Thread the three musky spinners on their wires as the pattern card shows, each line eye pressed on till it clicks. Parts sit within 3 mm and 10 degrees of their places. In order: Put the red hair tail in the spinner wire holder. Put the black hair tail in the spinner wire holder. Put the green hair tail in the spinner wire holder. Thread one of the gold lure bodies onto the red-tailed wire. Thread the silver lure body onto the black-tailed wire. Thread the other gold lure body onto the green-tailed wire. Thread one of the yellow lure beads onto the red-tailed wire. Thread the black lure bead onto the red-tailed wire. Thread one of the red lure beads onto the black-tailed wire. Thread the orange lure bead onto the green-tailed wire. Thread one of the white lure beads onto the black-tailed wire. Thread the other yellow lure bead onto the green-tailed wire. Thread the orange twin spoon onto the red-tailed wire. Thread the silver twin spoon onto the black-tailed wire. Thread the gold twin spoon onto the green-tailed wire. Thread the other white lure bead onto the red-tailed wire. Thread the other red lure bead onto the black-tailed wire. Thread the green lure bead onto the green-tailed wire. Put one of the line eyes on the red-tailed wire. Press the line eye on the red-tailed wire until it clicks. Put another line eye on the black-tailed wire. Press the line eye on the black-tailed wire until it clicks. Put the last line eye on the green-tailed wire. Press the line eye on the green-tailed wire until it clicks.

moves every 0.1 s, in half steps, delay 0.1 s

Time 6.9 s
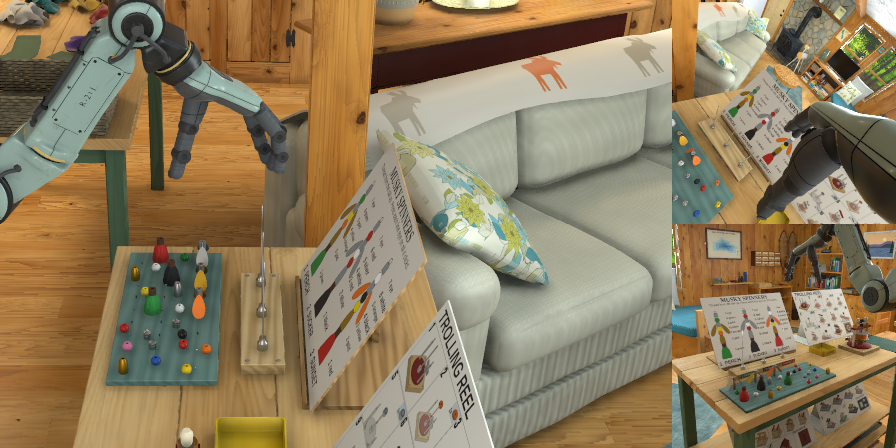C527 R468655599500600500591500542115t519487648i527625649m505626650r484626645e387663588

hold
Rm500498500
Ri497500500m500477498r500488501
Ri495500500m501448482r500451492
Ri493500499m502435455r502429465
Rm502452449r503439437
Rm502478463r503471444
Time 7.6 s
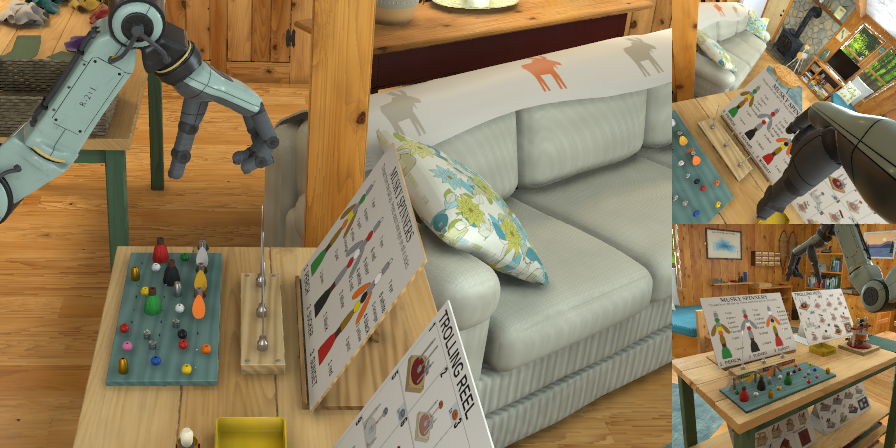C527 R468655599500600500591500542084t519487648i521622650m507558610r485554612e387663588

Rm501495485
Rm501498492r500500491
Ri499500500m500500494
R495506509t500503501i500497500
R490516522500502500500t500507501i500494500
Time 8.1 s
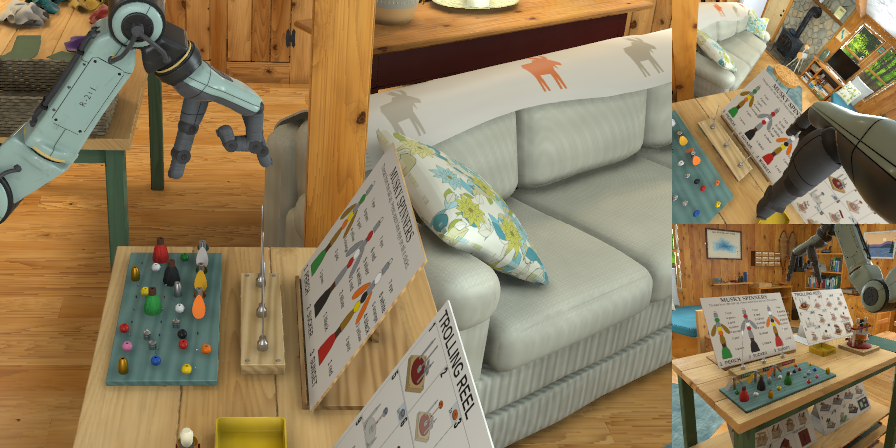C527 R468656600500600500591500542080t520487648i519620650m508552590r487549580e386664588

R482532542502504501500t500510501i500491500
R474546561502506501500t500511501i500491500
R468554574504506501500t500510500i500490500
R466558580504508501500t500511500i500489500
R465560582503510503500t500510500i500489500
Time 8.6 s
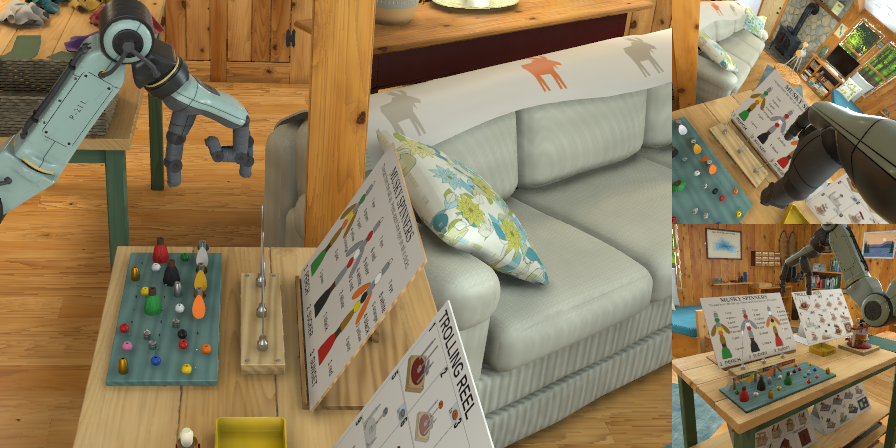C527 R460668617499600503593500537056t520504649i520604650m508553590r487548580e376674598

R463562581506510502500t500510500i500489500
R463562581506512502500t500510500i500489500
R465560582506512502500t500509500i500489500
R466558580504512501500t500509500i500489500
R464560579504512501500t500510500i500495500
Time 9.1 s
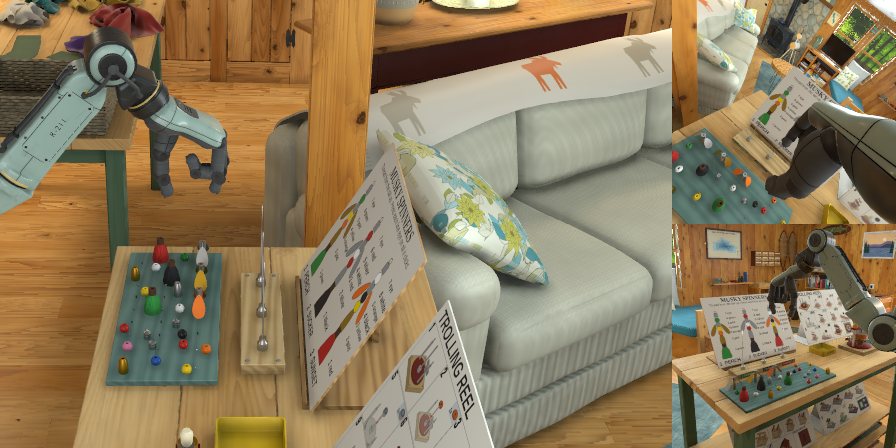C527 R452683637498600507596500527035t520517649i520589650m508552589r487548580e364683606

R463562581507512501500t500510500i500494500
R463562581507512501500t500510500i500496500
R464560579507510501500t500503499i501492499r500500499
R466560580506510499500t501515496i503481495m500500497r500500497
R466560580506510499500t500502500i500499500m500500501r500500499
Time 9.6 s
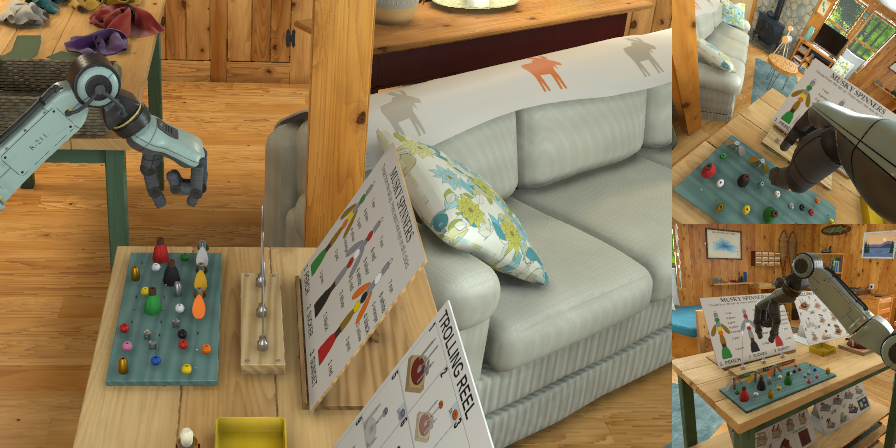C527 R442700660498599513599500516018t520529649i521579650m508552589r487549580e349690613

R464560579504510501500t500504500i500498500m500500501
R466554573504508501500t499496502i498510503r500500502
R471548564504506501500i499505501r500500501
R477538551503504500500
R483528537503502500500
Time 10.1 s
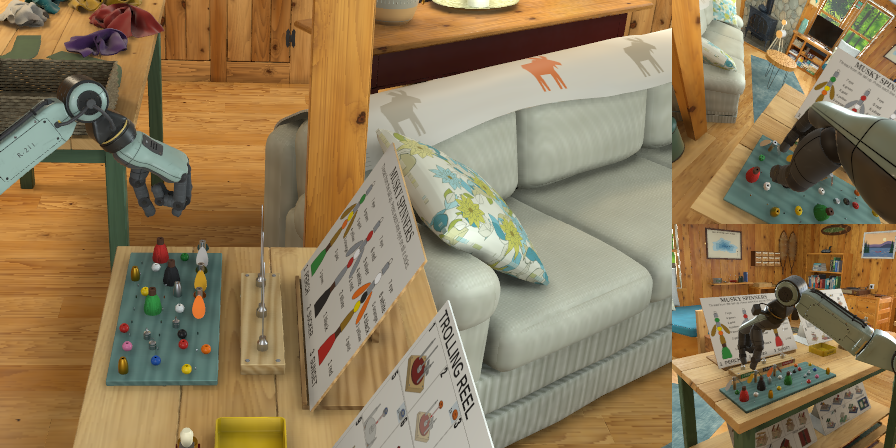C527 R433715680498599516600501508015t519532649i520579650m508553590r487548580e340693618

R490516522
R497506507
hold
Rt500502500i500499500
Rt500504499i500497499
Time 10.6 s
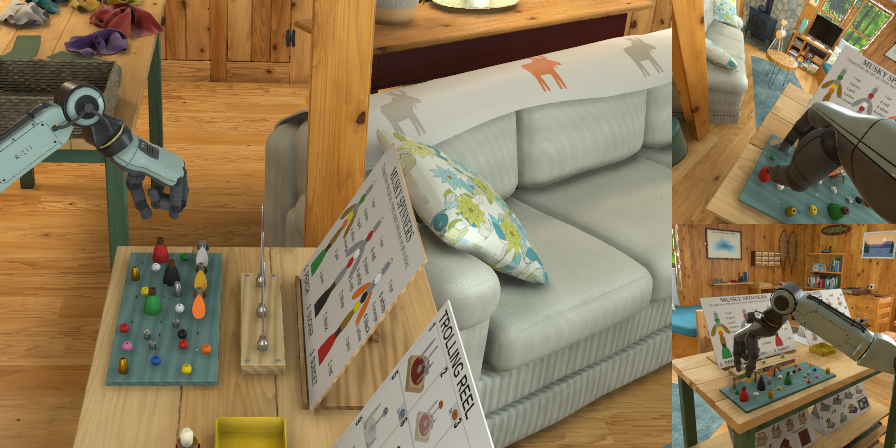C527 R432718684498599517600500508015t519532649i520580650m508553590r487548580e338693619

Rt501508499i501494499m500500498r500500498
Rt500503500i500498500m500500499r500500499
Rt500505499i500496499m500500498r500500499
Rt499497500i499502500m500500501r500500501
hold
Rt500496501
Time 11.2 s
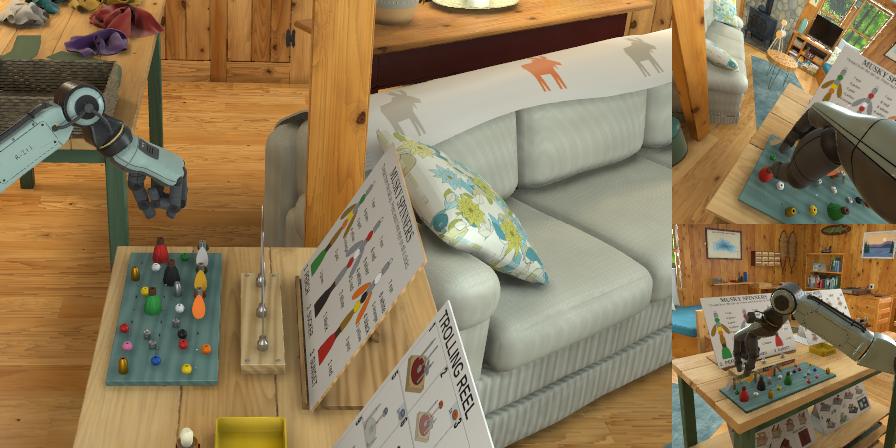C527 R432718684498599517600500508006t520538648i521575649m508552588r487548579e338693619

Ri500501501
hold
R500514500
R498538499500502497500
R498552499
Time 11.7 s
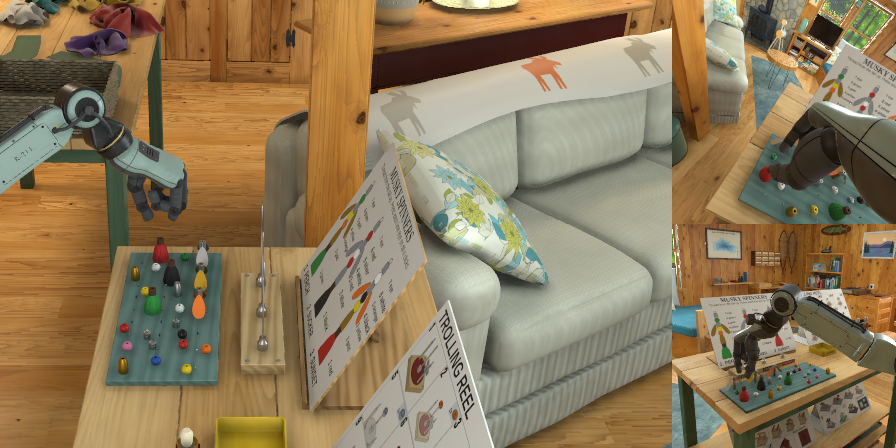C527 R432722683499599517600500507012t519534649i521578650m508553589r487549579e337694618

R497554500500500500500
R500540500
R500524500t500502500i500498500
R500512500t500505500i500495500
R500506500t500506500i501494500
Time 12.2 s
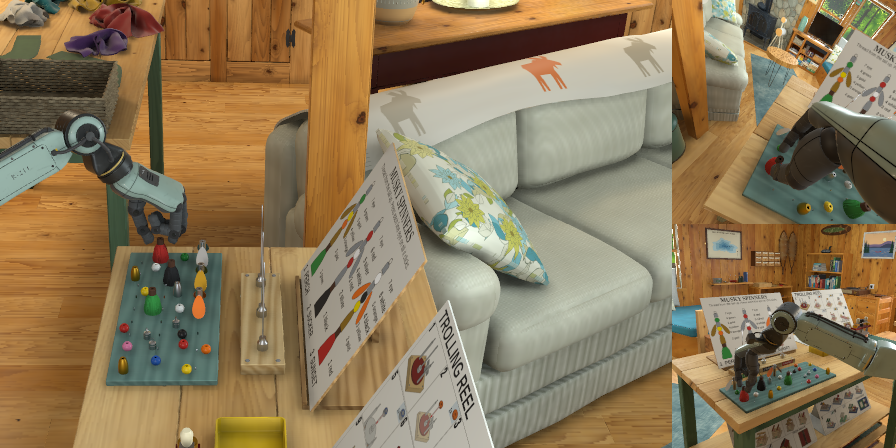C527 R431731684499599517600500507009t520536649i521576651m508553589r487549579e335695617

R498504499t500506500i501494500
Rt500505500i501494500
R500502500t500505500i501494500
Rt500501499i500498499
Rt500505498i500495498m500500499r500500499
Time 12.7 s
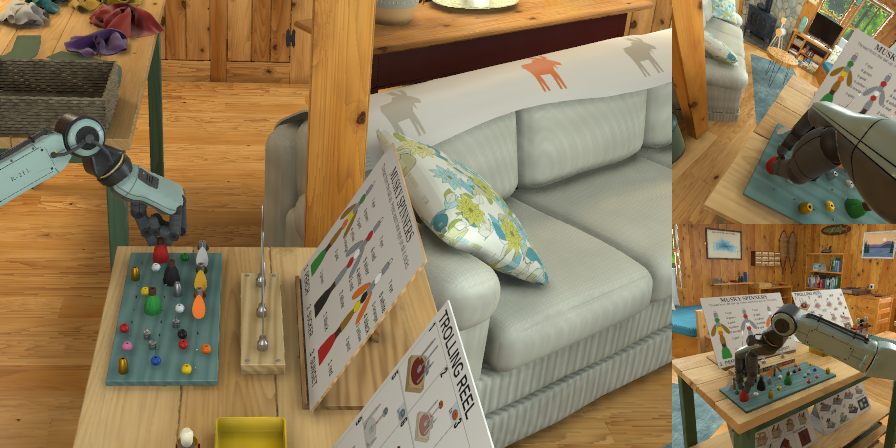C527 R431732683499599517600500507001t520541649i522570651m508553589r487549579e335695616

R500500500t501508497i501493497m500500496r500500496
hold
R500492500m500500496r500500496
R501480498m500500496r500500497
R510464488m500500496r500500497
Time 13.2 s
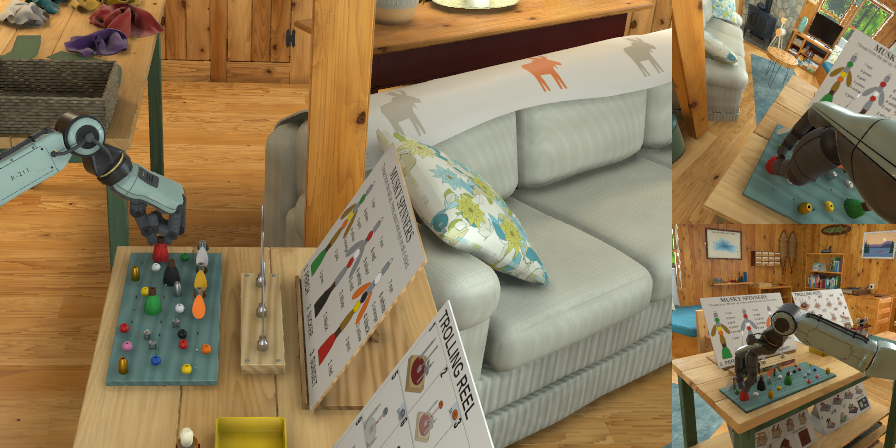C527 R431730683499599517600500507000t520542648i522569650m508553584r487549574e335695617

R520452472m500500496r500501497
R533448452
R546448437m500500496r500501497
R551448428
R553450425
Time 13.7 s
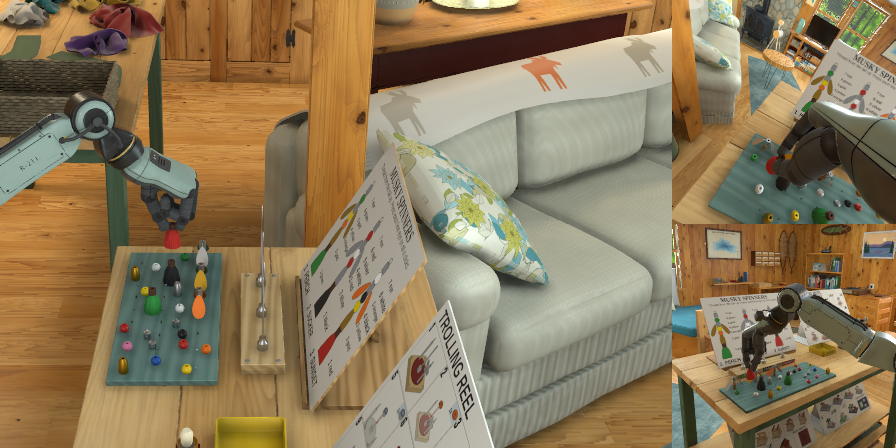C527 R441716670499599517600500507000t520542648i522569650m508553578r487550570e342693615

R553450425m500501498r500501498
R553452425
R553452425
R553452425
R553454425
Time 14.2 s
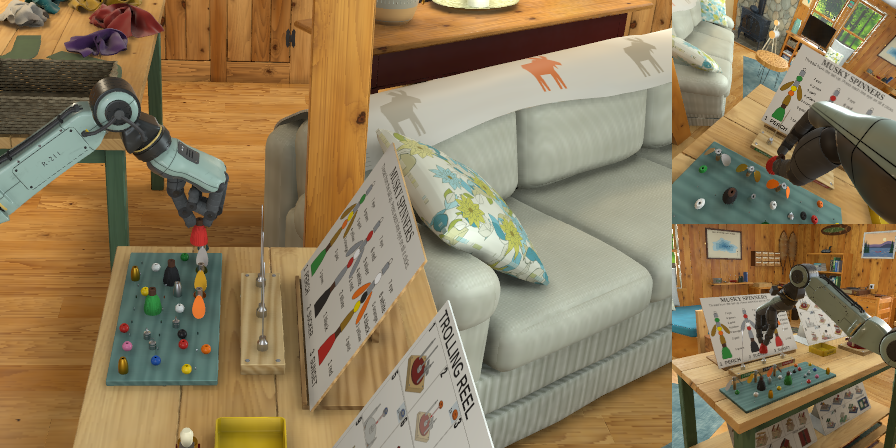C527 R454704651499599517600500507000t520542648i522569650m508554577r486551568e351690611

R553454425
R554454423
R554454423
R553454425
R553454425
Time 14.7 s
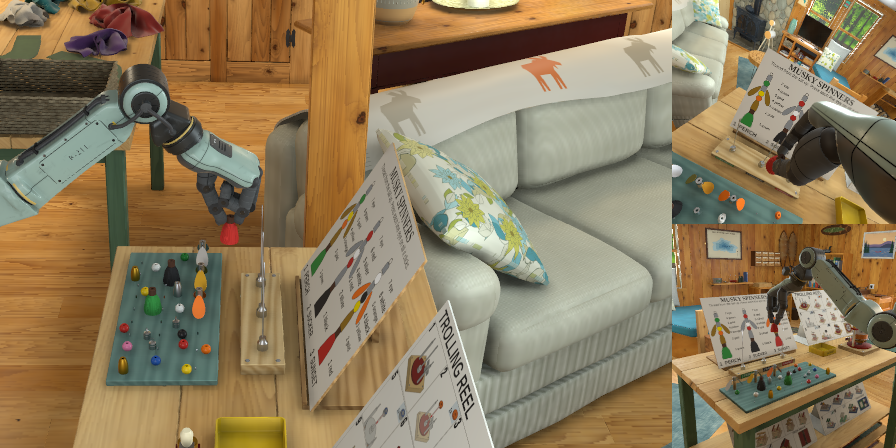C527 R470690628499599517600500507000t520542648i522569650m508554577r486551568e369680603

R552456426
R548458431
R537466445
R526476462
R515486479
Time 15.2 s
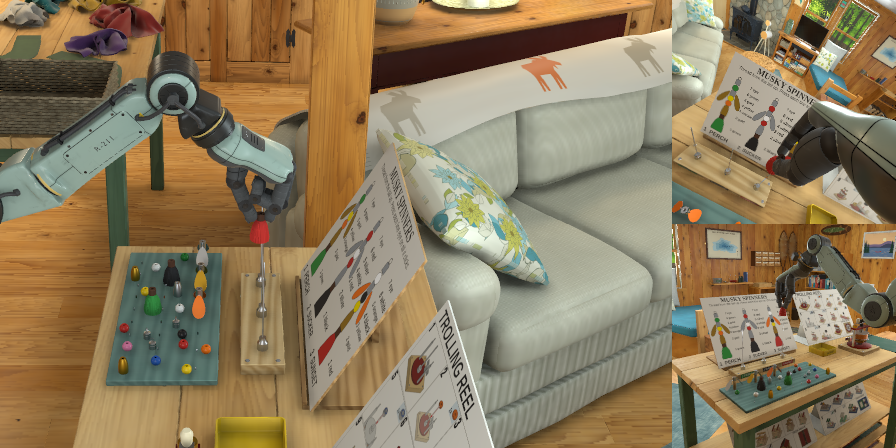C527 R482681611499599517600500507000t520542648i522569650m508554577r486551568e380671595

hold
hold
hold
hold
R500502500
R502514501
